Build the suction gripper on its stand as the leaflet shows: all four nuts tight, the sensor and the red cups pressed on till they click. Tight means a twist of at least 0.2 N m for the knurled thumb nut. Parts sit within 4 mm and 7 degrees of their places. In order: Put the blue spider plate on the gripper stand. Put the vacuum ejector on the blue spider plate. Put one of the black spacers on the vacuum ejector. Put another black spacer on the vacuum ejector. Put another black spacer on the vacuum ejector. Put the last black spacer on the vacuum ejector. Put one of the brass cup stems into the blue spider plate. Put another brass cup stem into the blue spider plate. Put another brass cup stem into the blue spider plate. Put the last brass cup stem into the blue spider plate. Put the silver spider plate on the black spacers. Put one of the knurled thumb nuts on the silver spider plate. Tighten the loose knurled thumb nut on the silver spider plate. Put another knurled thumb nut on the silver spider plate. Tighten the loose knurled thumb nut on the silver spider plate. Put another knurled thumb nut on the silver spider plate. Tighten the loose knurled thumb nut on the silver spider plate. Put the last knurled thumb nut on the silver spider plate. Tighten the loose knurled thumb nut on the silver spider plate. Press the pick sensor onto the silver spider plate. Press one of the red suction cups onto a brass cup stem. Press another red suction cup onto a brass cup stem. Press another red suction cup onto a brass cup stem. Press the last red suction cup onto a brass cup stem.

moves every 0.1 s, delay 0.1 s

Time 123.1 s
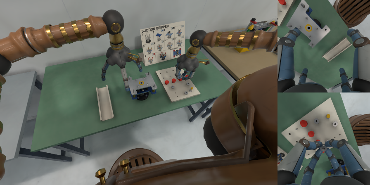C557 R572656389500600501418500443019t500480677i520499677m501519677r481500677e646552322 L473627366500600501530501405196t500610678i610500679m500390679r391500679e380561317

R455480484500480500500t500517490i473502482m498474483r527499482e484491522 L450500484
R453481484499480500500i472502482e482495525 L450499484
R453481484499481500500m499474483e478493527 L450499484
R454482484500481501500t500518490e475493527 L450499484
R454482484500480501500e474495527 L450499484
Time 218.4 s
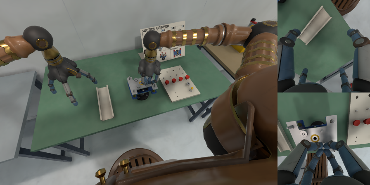C557 R514648370500600500585500447011t500484676i514500676m500514676r485500676e617564355 L411632348500600500530500405196t500610679i610500679m500390679r391500679e339565272

R500502499t500511494i484500490m500484490r516500490
R500506499t500505497i491500495m500491495r509500495
R500507499500512500500t500499501i500501500m500499500r500500501
R500503499500530500500t500493504i509500505m500508505r491500505e499506501
R500503499500543500500t500498502i502501502m500502502r498501502
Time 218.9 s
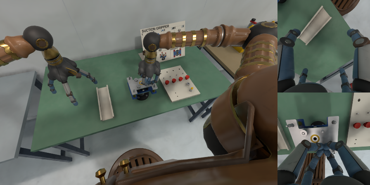C556 R514649370500600501582500442004t500486675i511499674m500510674r489499674e617566356 L411632348500600500530500405196t500610679i610500679m500390679r391500679e339565272

R500504499500547500500t500502500i498501500m500499500r501501500e499509501
R500504498500547500500t500505498i496501499m499497499r503500499e499508501
R500504498500547501500t500505497i495501498m499495498r505500498e498511500
R500504498500547501500t500503498m499496498r504500498e498511500
R499504498500548500500t500501499i499501500m499499500r501500500
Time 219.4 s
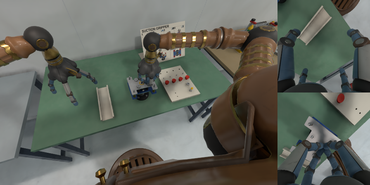C556 R514649370500600501508501400005t500486676i511498674m501511674r489499674e617569355 L411632348500600500530500405196t500610679i610500679m500390679r391500679e339565272

R499504499499548500500t500500501i500502501m499501501r499501501
R499504499500547501500i501502501r498501501
R499504499500547501500m499502501e499512499
R499505499500547500500t500499500i503501502m499503502r497501502e499511500
R499505499500547500500t500498500m499504502r497500502e498513500
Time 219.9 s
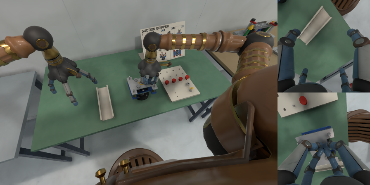C556 R514649371500600500427500432006t500486677i512499675m501511675r488500675e617574355 L411632348500600500530500405196t500610679i610500679m500390679r391500679e339566272

R499505499500547500500t500498501i504502503m499504503r496500503e498513500
R499505499500548500500t500498501i505502503m499505503e498513500
R499505499500548501500t500500501i503502502m499503502r497501502e498513499
R499505499500547501500m499504502
R499505499500547500500i504502503m499504503r496501503
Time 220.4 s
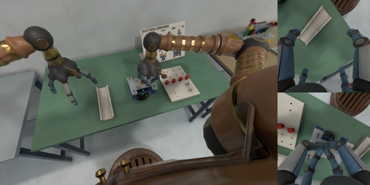C556 R514649371500600500401500515008t500484678i512498675m501511675r488499675e617579354 L411632348500600500530500405196t500610679i610500679m500390679r391500679e339566272

R499505499500547500500t500499500m499505503r495501503
R499505499500547500500i505502503e498514499
R500505500500547501500m500506503e498513498
R500505500500548501500r495501503e498517497
R500505500500548500500t500499500i506503503e497517498
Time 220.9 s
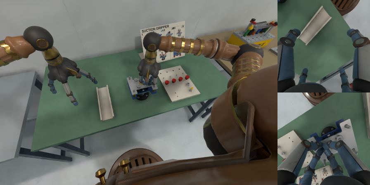C556 R514649371500600501450499587009t500483678i512497675m501512675r488499675e617585353 L411632348500600500530500405196t500610679i610500679m500390679r391500679e339565272

R500505500500547500500t500499501e497516498
R500505500500547501500i505503503e496517497
R500505500500548501500t500501499i502503502m499502502r497501502e498518496
R500505500500548500500t500501499m499502502r497501502e496518497
R500505499500547500500i503502503m499503503r496501503e495518497
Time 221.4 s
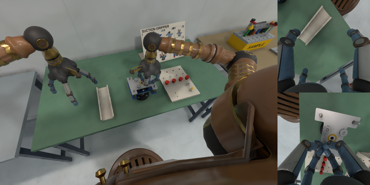C556 R514649371500600500537500593009t500483678i512498675m501512675r488499675e616593352 L411632348500600500530500405196t500610679i610500679m500390679r391500679e339566272

R500505499500548501500m500504502e496518496
R500505499500549501500i504502502e496520495
R501503499500536500500t500498502i508502504m500507504r493500504e497512498
R501499499500516500500t500498501i509502504m500508504r492500504e500496502
R501497499500502500500i510502505m499509505r491499505e501487504
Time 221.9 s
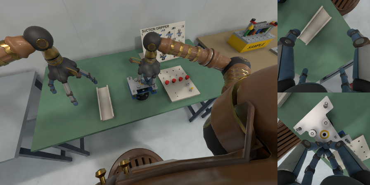C556 R514649370500600500591500541012t500482679i513499676m501513676r487501676e614600350 L411632348500600500530500405196t500610679i610500679m500390679r391500679e339565272

R501498499500498500500i508502504m499508504r492500504e501491502
Ri501500500m500502500r497500501
Ri498500499m500498499r501500499
R500499499500498500500r502500499e500496502
R500499499500493500500r502500499e501483505
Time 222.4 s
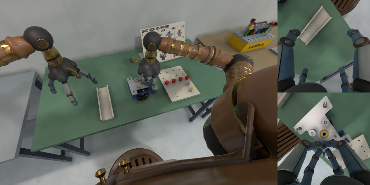C557 R514649370500600500591500543019t500481679i520500679m500520679r479500679e615597351 L411632348500600500530500405196t500610679i610500679m500390679r391500679e339565272

R500499499500488500500e502476506
R500499499500486500500 L500499499
R500499498500484500500
R501500498500484500500
R501500499500485500500e501496501
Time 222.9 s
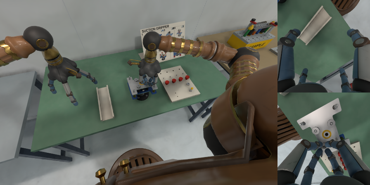C557 R514648370501600500577499564018t500481679i519500679m500519679r481500679e616589353 L411632348500600500530500405196t500610679i610500679m500390679r391500679e339565272

R500499499500487501500
R500499499500484500500
R500499499500470500500e498492503
R500499499500458500500
R500499499500454500500e499489503
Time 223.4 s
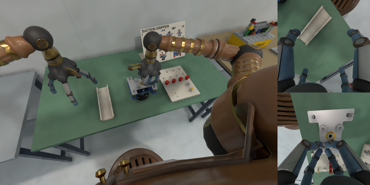C557 R514648370500600500543500590018t500481679i519500679m500519679r481500679e617586353 L411632348500600500530500405196t500610679i610500679m500390679r391500679e339565272

R500500499500454500500
R500499499500454500500e499489503
R500499499500454500500
R500499499500454500500
R500499499500454500500e500491502
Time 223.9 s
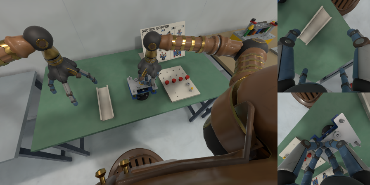C557 R514648370500600500456500590018t500481679i519500679m500519679r481500679e617580354 L411632348500600500530500405196t500610679i610500679m500390679r391500679e339565272

R500499499500454500500
R500500498500453500500e497490503
R500500499500453500500
R500499499500454500500
R500499499500454500500e499492502
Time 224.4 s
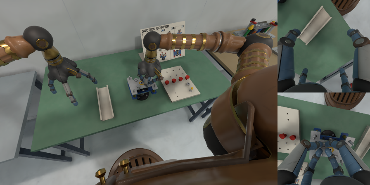C557 R514648370500600500402500521018t500481679i519500679m500519679r481500679e617575354 L411632348500600500530500405196t500610679i610500679m500390679r391500679e339565272

R500499499501454500500
R500499499501454500500
R500499498500454500500e498494502
R500499498500454500500
R500499499500453500500e498492502
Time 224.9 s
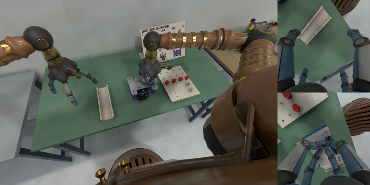C557 R514648370500600500422500437018t500481679i519500679m500519679r481500679e617571355 L411632348500600500530500405196t500610679i610500679m500390679r391500679e339565272

R500499499500453500500
R500499499501454500500
R500500499501454500500e498493502
R500499499500454500500
R500499499500454500500
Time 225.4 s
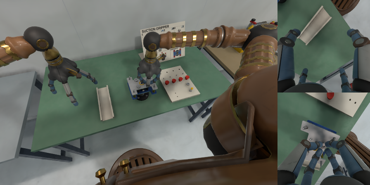C557 R514649370500600500501500400018t500481679i519500679m500519679r481500679e617567355 L411632348500600500530500405196t500610679i610500679m500390679r391500679e339565272

R500499499500454500500
R500500498500453500500e497494503
R500499498501453500500
R500499499501455500500
R500499499500470500500
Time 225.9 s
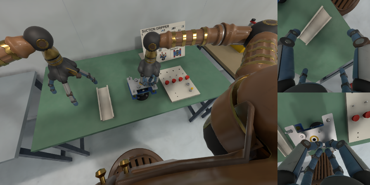C557 R514649370500600500579500438018t500481679i519500679m500519679r481500679e616564356 L411632348500600500530500405196t500610679i610500679m500390679r391500679e339565272

hold
hold
R500504500
R500507499500503500500
R500505499500520500500e500504501
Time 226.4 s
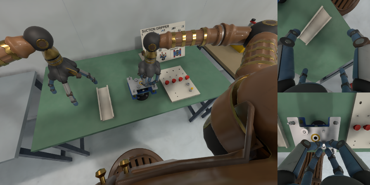C557 R514650370500600500588500453018t500481679i519501679m500519679r481500679e616564356 L411632348500600500530500405196t500610679i610500679m500390679r391500679e339565272

R501503499500538500500e498505501
R501503499500545500500i499500500
R500503499500547500500
R500503499500548500500e498509501
R500503499500547500500i499500499
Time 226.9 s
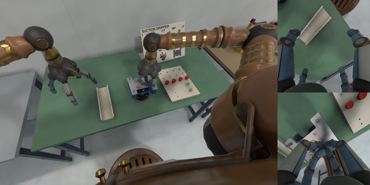C556 R514650370500600500534500406018t500481679i519500679m501519679r481501679e617567356 L411632348500600500530500405196t500610679i610500679m500390679r391500679e339566272

R500503499500547500500t500500501m499499500
R500502499500547500500e500511500
R500502499500547500500m498499500r501499501
R500503499500547500500e500509500
R500503499500547500500i498501500
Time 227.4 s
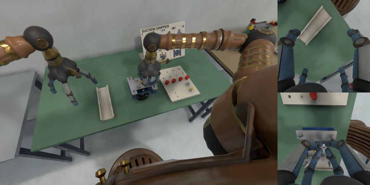C556 R514650370500600500448500415018t500481679i520499679m501519679r481501679e617571355 L411632348500600500530500405196t500610679i610500679m500390679r391500679e339565272

R500503498500548500500r501498500
R500503499500548500500t500500499i497501499m497499500e499511500
R501503499500547500500t500501499r501499499
R500503499500547500500
R500503499500547500500e498512500
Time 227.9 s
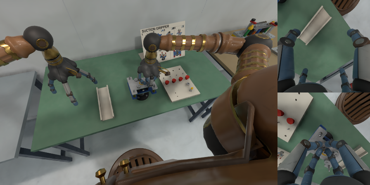C556 R514650370500600500401500488019t500481679i519500679m500519679r481500679e617576354 L411632348500600500530500405196t500610679i610500679m500390679r391500679e339565272

R501503499499547500500
R500502499499547500500
R500502499500547500500e499512499
R501503499500547500500m499499499
R501503499500548500500t500502499i497502498e497512499
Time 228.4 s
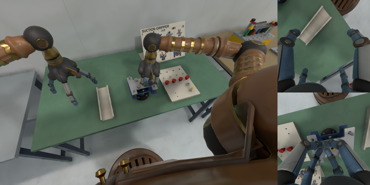C557 R514650370500600500429500570019t500481679i519500679m499519679r481500679e617582354 L411632348500600500530500405196t500610679i610500679m500390679r391500679e339565272

R500502499500548500500
R500502499500547500500
R501502499500547500500i497501499e498514498
R501502499500547500500
R500502499500547500500m500498500
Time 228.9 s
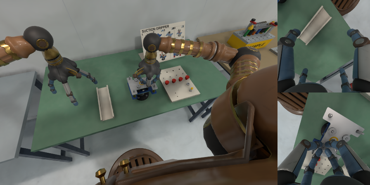C557 R514650370500600500511500599019t500481679i519500679m499519679r481500679e616589352 L411632348500600500530500405196t500610679i610500679m500390679r391500679e339565272

R500502499500547500500e497515498
R501502499500547500500r502499499
R501502499500547500500e497516497
R500502499500544500500m500498499
R500498499501528500500r503500499e498502501
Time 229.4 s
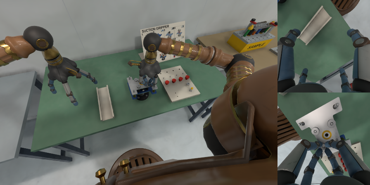C556 R514650370500600500584500555018t500481679i519500679m500519679r481500679e615596351 L411632348500600500530500405196t500610679i610500679m500390679r391500679e339565272

R500494499501507500500t500502500e502483505
R500495498500487500500i498500500e504474506
R500497498500472500500t500500501i501499501m501500500r501500500e501480505
R500499499500465500500t500499500i502499501m500501500r499500500
R501499499500461500500r498500501e501491502
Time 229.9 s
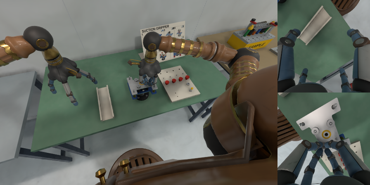C557 R514649370500600500576500565016t500482679i517500679m500518678r483500678e616590352 L411632348500600500530500405196t500610679i610500679m500390679r391500679e339565272

R501499499500457500500
R500499499500455500500i501500500e500488503
R500499499500454500500
R500499499500453500500
R500500499500453500500e499489503
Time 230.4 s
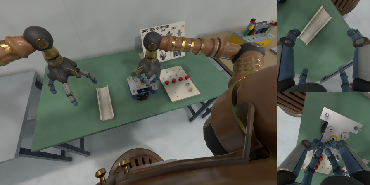C557 R514649370500600500501500600017t500482679i519500679m500518678r482500679e617584353 L411632348500600500530500405196t500610679i610500679m500390679r391500679e339565272

R500500499500454500500
R500499499500454500500
R500499499500454500500e497490503
R500499499500454500500
R500499499500454500500
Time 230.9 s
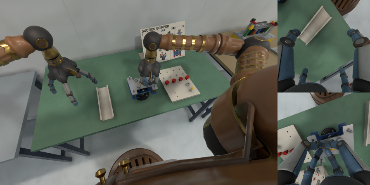C557 R514649370500600500423500563017t500482679i519500679m500518678r482500679e617578354 L411632348500600500530500405196t500610679i610500679m500390679r391500679e339565272

R500499499501454500500e497489503
R500499498501453500500
R500499498500453500500
R500499499500454500500
R500500499500454500500e496490503
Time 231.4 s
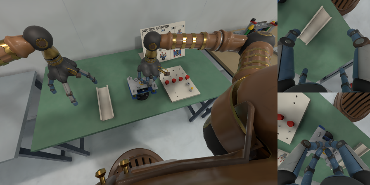C557 R514648370500600500402500479017t500482679i519500679m500518678r482500679e617573354 L411631348500600500530500405196t500610679i610500679m500390679r391500679e339565272

R500500499500454499500
R500499499501454500500
R500499499501454500500
R501499499500454500500e497493502
R500499499500453500500
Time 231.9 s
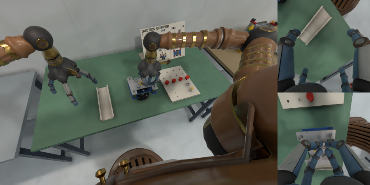C557 R514649370500600500455500411017t500482679i519500679m500518678r482500679e617569355 L411632348500600500530500405196t500610679i610500679m500390679r391500679e339565272

R500499499500453500500
R500499498500454500500e497495502
R500499498501454500500
R500499498501454500500e498493502
R500499499500454500500
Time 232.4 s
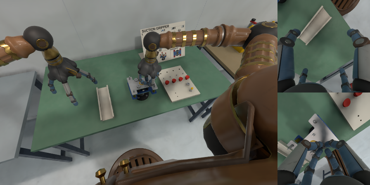C557 R514649370500600500542500409017t500482679i519500679m500518678r482500679e617565355 L411632348500600500530500405196t500610679i610500679m500390679r391500679e339565272

R500499499500454500500
R500501499500460500500e497495502
R500504499500477500500
R500506499500499500500
R500505499500524500500
